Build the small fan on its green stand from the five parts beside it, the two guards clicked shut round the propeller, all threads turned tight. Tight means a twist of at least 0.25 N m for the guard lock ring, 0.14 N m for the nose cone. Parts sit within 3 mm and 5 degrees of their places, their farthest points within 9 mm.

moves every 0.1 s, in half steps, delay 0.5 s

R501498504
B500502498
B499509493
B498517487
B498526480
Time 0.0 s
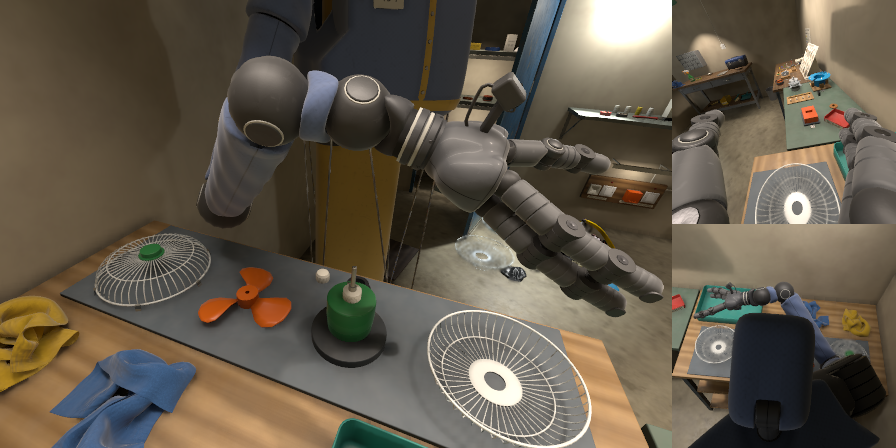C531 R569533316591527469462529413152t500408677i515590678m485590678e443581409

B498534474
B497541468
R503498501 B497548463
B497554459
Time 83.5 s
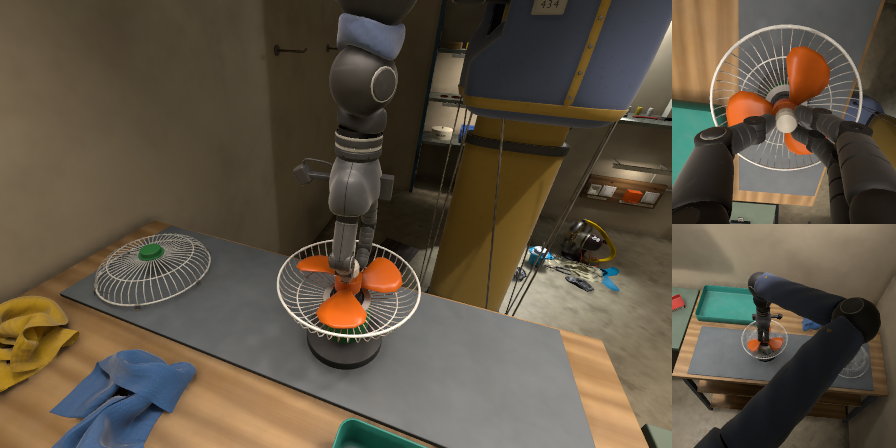C531 R511573346500600500528500596020t500479676i515522677m485521677e472439435

R500498506501596502500
R500498506501594502500
R500498506503596501500e494524506
R500498506502596499500
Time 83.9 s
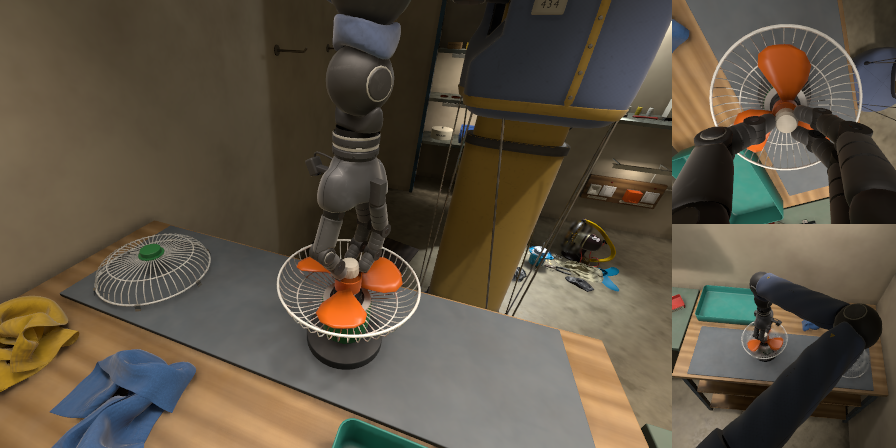C531 R510573346500600500582500558020t500479676i515522677m485521677e469445437

R503498508501596502500
R503498508501594502500e496520506
R503498508501596502500
R505498507503596501500
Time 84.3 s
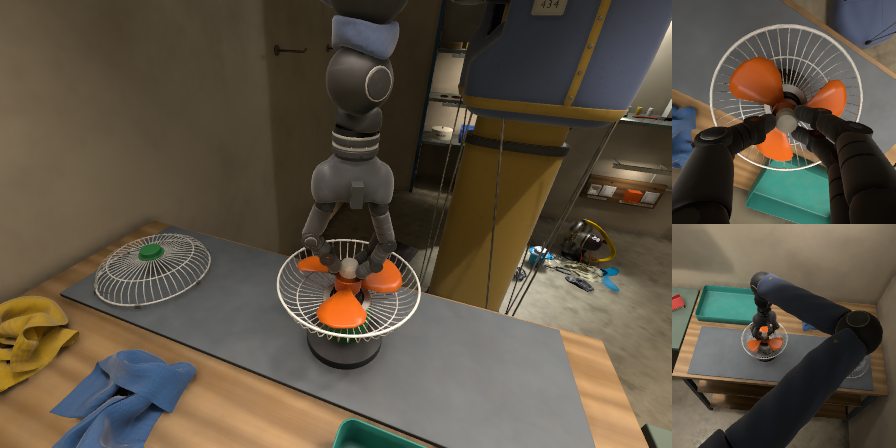C531 R510573347500600500599500489020t500479676i515522677m485521677e468449439

R505498507503594501500
R505498507501596502500e497520503
R506498506501596502500
R506498506502598499500
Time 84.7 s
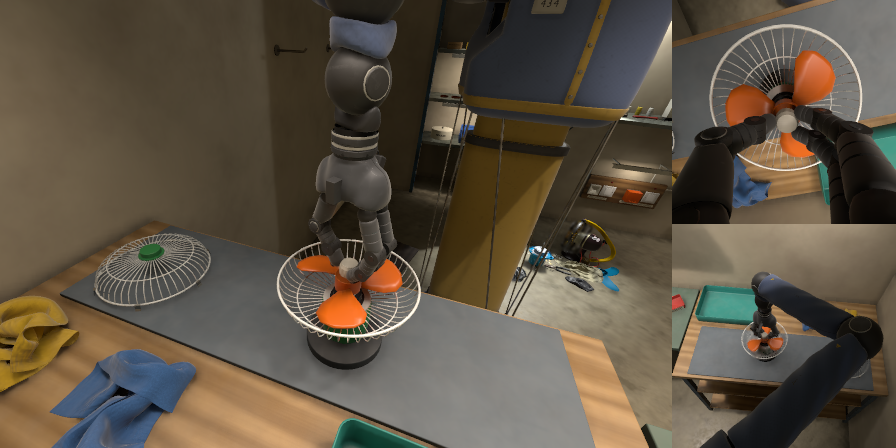C531 R510573347500600499566500425020t500479676i515522677m485521678e467453441

R506498504502596499500e500518500
R508498504503596501500
R508498504503580501500t500508497i500492498m500493498
R506498504500546500500t500501500i500498500m500499500
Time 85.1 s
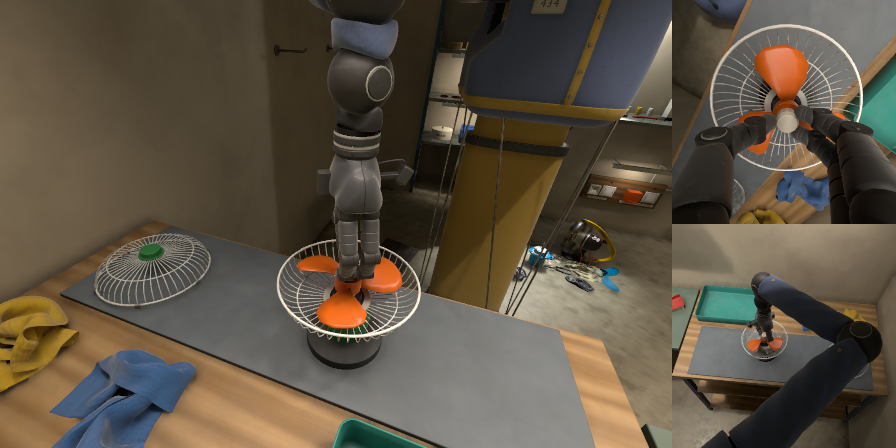C531 R511574348500600499500499400020t500479676i515523678m485521678e466458442

R504498505500516500500t500499500i500501500m500501500e501488496
Rt500498500i500502500m500502500
R503498503502486499500t500497500i500502500m500502500
R501498504500452500500
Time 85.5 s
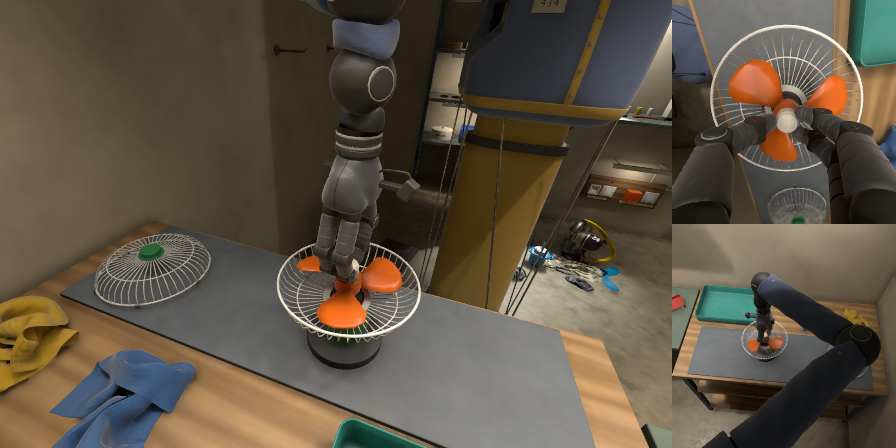C531 R511574348500600500437500422020t500479676i515523678m485521678e466462442

R501498502500426500500m500501500
R500496500500414500500i500499499e505466490
R502496499500406500500
R502494499500404500500e502474495
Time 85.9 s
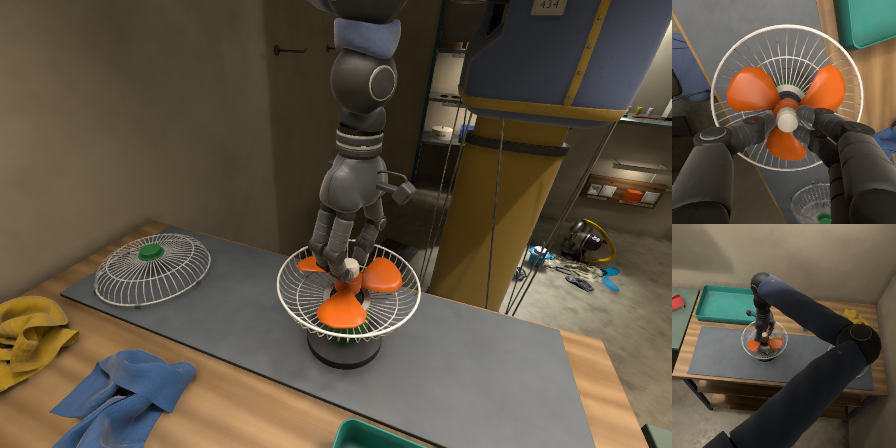C531 R511573348500600500435500424026t500477676i515526678m485524678e466459442

R500496500499404498500i500499500
R500494500499404498500e504482494
R502496499500406500500i500499500
R504496499500406500500e507480489
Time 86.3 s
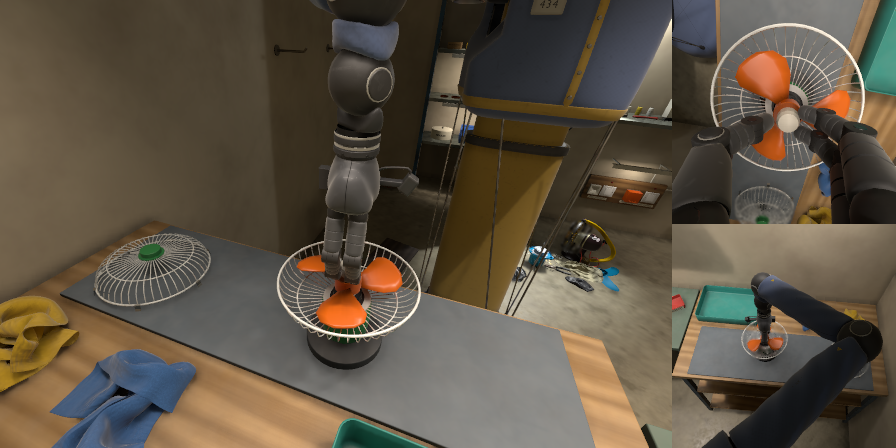C531 R511573348500600500493500400028t500475676i515526678m485525678e467454441

R504496499500404500500
R504496499497406499500e507480491
R503496501499410498500t500499500
R503494501500414500500t500499500e501496497
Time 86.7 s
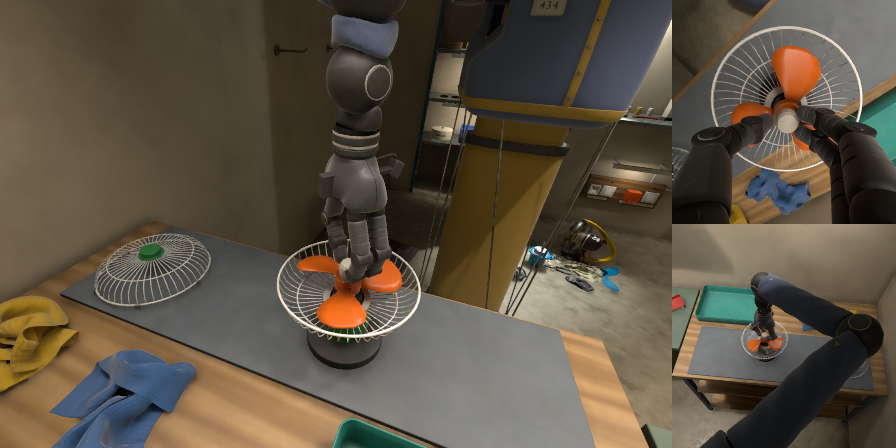C531 R510573348500600500562500422028t500475676i515526678m485525678e468449440

R504496501498412501500
R504496499497406499500t500499500
R502496499500406500500e507480491
R504496501500406500500
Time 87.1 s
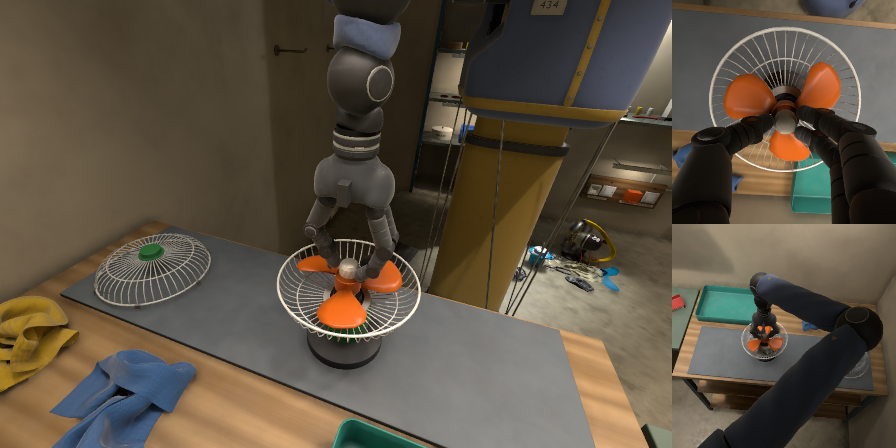C531 R510573347500600500598500483028t500475676i515525677m485525678e469444438

R506496500500406500500t500499500m500501500
R504498501499404498500i500500501e510478488
R504496501499404498500
R503496501498406501500
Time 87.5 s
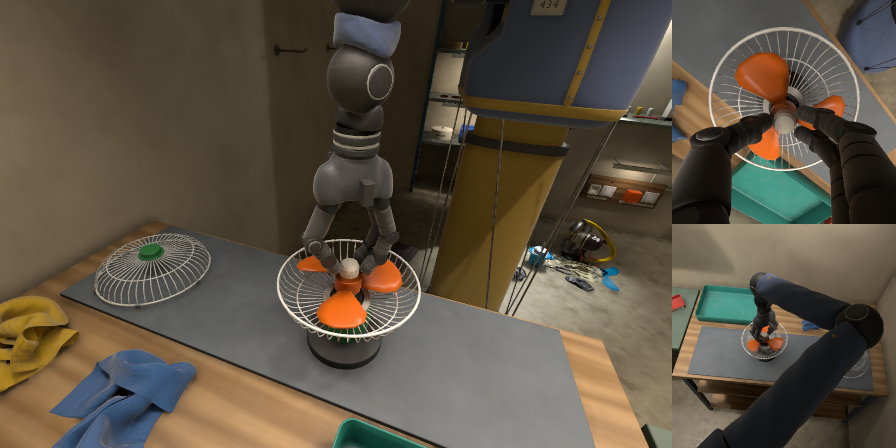C531 R510573347500600500586500550029t500474676i515525677m485525678e470441437

R503496501497404499500e511476490
R503498503499404498500
R505496502500404500500
R505496502500404500500
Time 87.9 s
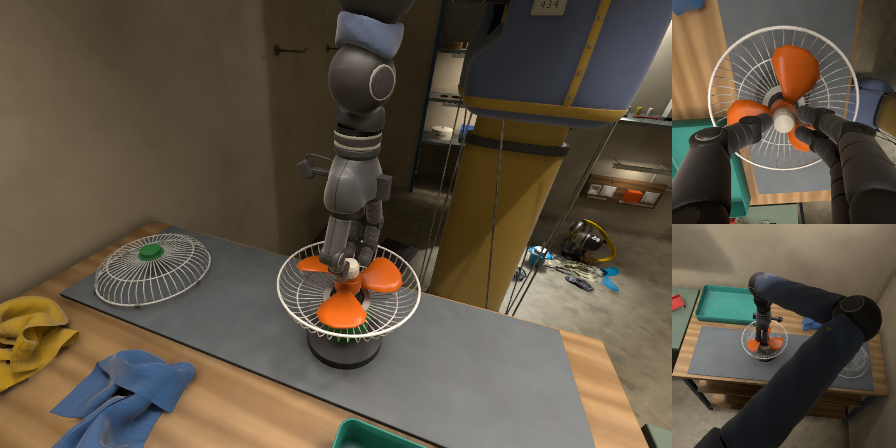C531 R511573347500600500531500595031t500472676i515526678m485526678e473435435

R503496501499404498500e516474486
R503496501497404499500
R503496503497404499500
R503496503500402500500e518472485
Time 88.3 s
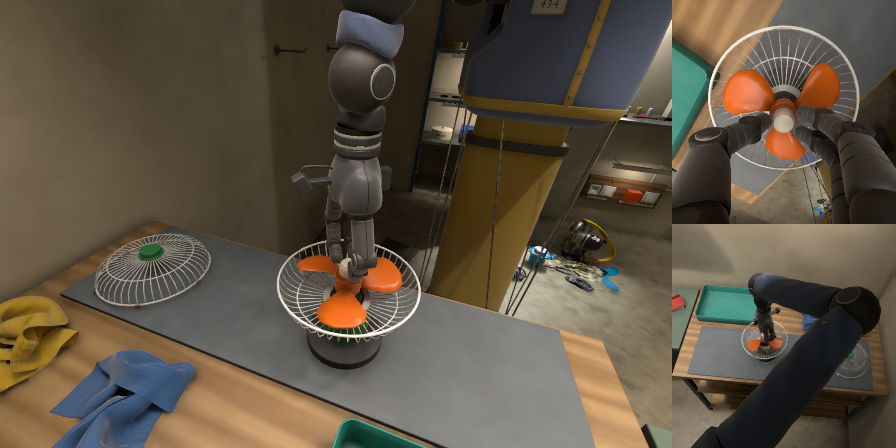C531 R511573347500600500458500591031t500472676i515526678m485526678e475429432

R503498503500402500500
R504496501499406498500t500504500i500495500m500496500
R503498503499430498500i500494500m500495500e506496494
R501496504500462500500t500504500i500494499m500495500e491516505
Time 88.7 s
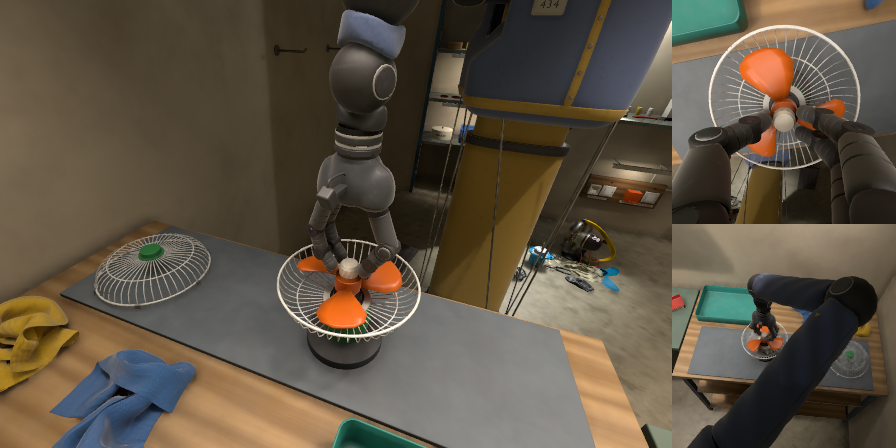C531 R511573347500600500408500539031t500472676i515526678m485526678e478423430

R503496501500484500500t500504500i500500499m500495500
Rt500502499i500496498m500498499
Rt500508497i500491497m500495498
Rt500511496i500488497m500493497
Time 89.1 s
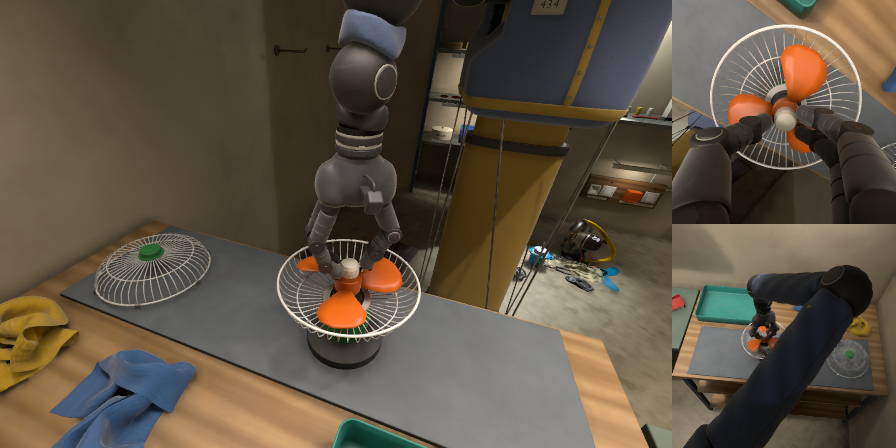C531 R511573347500600500403500474026t500475676i515523679m485523678e482417428

Rt500509497i500490497m500495498
Rt500510497i500490497m500494498
R503496501498522501500e484528510
R504496501501562502500i500489497m500494498
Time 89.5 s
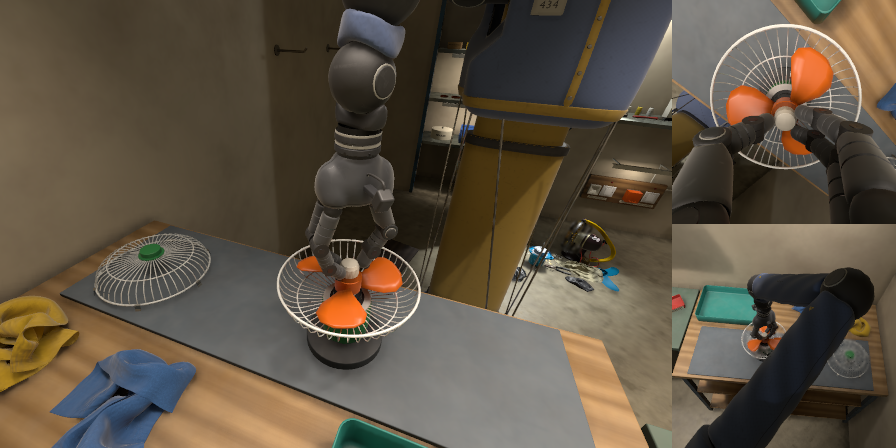C531 R511573347500600500405500467022t500477676i515523678m485520678e481419428

R503498501501588502500t500512496i500488497m500492498
R504498499501598502500t500513495i500486496
R504498499501598502500t500515494i500485495m500491497
R504498499501600502500
R504498499501598502500e487534507
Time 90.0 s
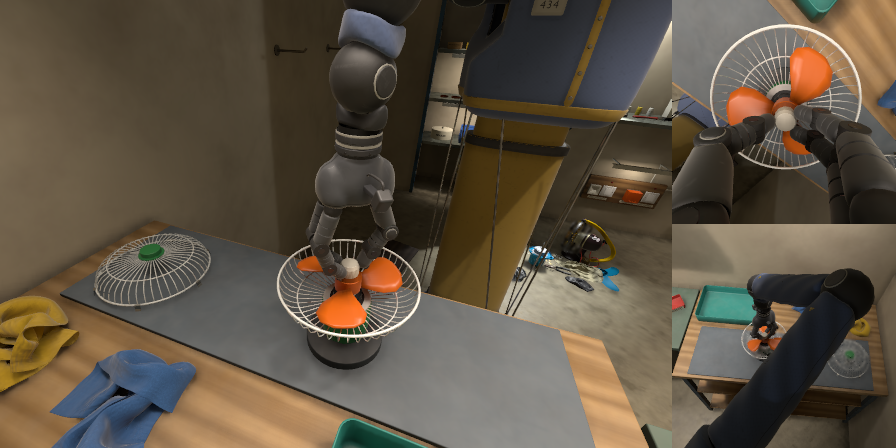C531 R511573347500600500402500480020t500478676i515522678m485519677e479423430

R501498497500598500500
R501498497501598502500
R502498499501598502500e491530505
R500496500501596502500
